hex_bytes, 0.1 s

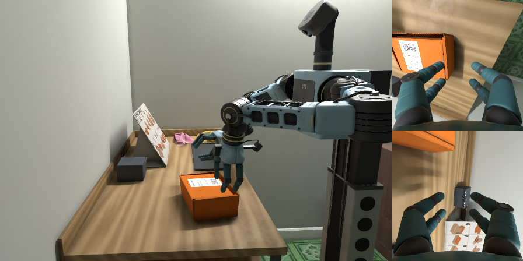R 11 358 1203, -88 43 -21, -41 -90 -11, 46, tips 19 -31 131, 19 31 131, -19 31 131, -19 -31 131. L 86 335 820, -9 97 24, 22 26 -94, 48, tips 19 32 131, 19 -32 131, -19 -31 131, -19 31 131. Base. Camera 490, 0 22 98, 100 1 0

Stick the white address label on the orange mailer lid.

done
